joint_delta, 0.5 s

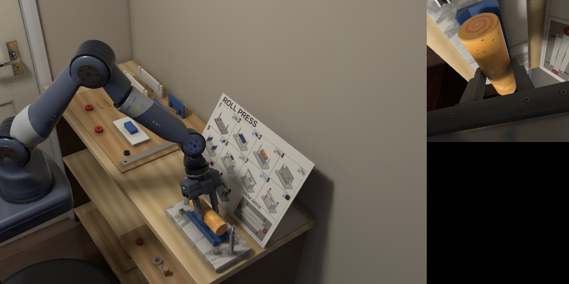R joints 40 48 80 -31 40 -105, 436 -413 87, -1 -42 -91, 100 -5 1, 42. Torso joints 563. Base. Camera -165 -1126 1122, 50 59 -63, 78 -62 4

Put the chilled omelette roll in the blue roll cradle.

R499509505480487520495
